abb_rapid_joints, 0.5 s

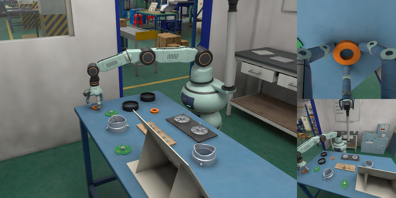R joints 16 75 28 2 72 73, 677 -199 17, 0 1 -100, -1 -100 -1, 54, tips 0 -34 146, 31 18 146, -31 18 147. Torso joints 312. Base. Camera 1127 1366 749, -44 -81 -39, -88 48 0
MoveAbsJ [16.3,75.4,27.6,2.1,72.3,73.5], vmax, fine, tool0;
g_MoveTo 54.1;
Set_thumb [0.0,-34.2,146.4];
Set_index [30.7,17.5,146.2];
Set_middle [-30.6,18.2,146.5];
Set_torso [312.4];
Set_base [0.0,0.0,0.0];

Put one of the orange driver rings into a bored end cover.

MoveAbsJ [16.3,75.5,27.5,2.1,72.4,73.5], vmax, fine, tool0;
g_MoveTo 60.7;
Set_thumb [0.0,-35.8,146.4];
Set_index [31.0,18.5,146.2];
Set_middle [-31.4,18.3,146.5];
Set_base [0.0,0.1,0.0];
